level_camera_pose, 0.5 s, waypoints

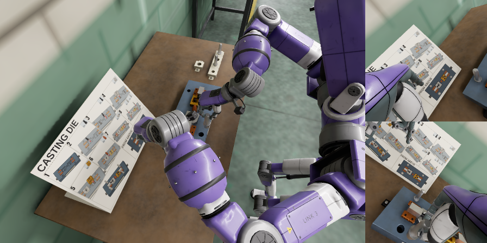R 84 648 471, 1 100 0, -94 1 35, 6, tips 15 33 124, 15 64 125, 6 45 63, -10 43 55. L -102 598 340, 0 100 -1, 74 0 -67, 71, tips 15 12 123, 15 -105 124, 6 -44 74, -10 -40 66. Base. Camera 792, -1 82 57, 100 2 0
R521662368501600500406501535006t500500500i500500500m500500500r500500500 L474650335500600499574500433071t500500500i500500500m500500500r500500500 B500500500

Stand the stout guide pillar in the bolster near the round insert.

R516668363501600500405501532000t501514495i503486496 L475650335500600500574500433072
